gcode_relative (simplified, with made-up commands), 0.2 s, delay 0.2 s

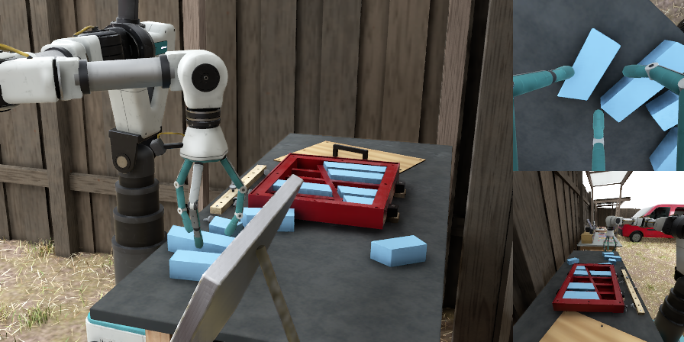R 434 -475 78, 0 0 -100, -15 99 1, 71, tips 0 -42 199, 37 21 199, -36 21 200. Base. Camera 883 -1421 521, -33 90 -30, 94 35 0

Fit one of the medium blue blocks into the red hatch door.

G91 G1 X0.8 Y0.0 Z-0.2 A0.0 B0.0 C0.0 S71.0
